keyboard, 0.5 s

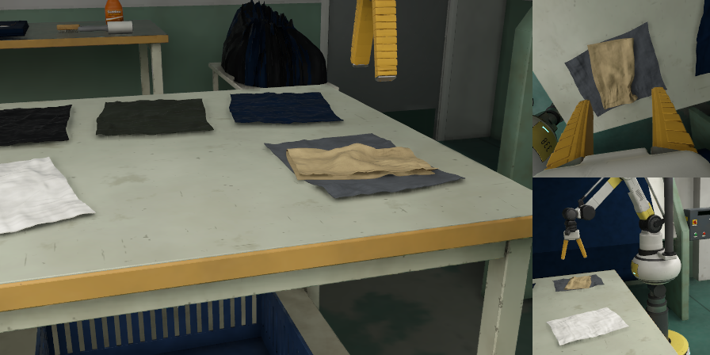R 167 181 1004, 0 100 0, -15 0 99, 105. Camera 1179, 0 34 94, 100 0 0

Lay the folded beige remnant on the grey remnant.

> a1 r2 s1
